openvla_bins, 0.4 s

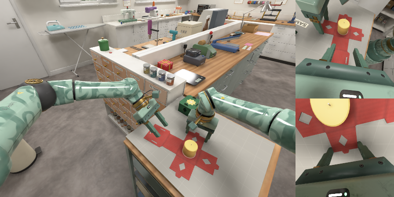R 225 166 607, 1 78 63, -83 -34 43, 77. L 56 126 551, 62 78 9, -56 52 -65, 56. Base. Camera 538, 0 -78 -62

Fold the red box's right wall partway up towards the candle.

121 127 116 154 140 113 169 128 128 128 128 128 128 130 128 128 128
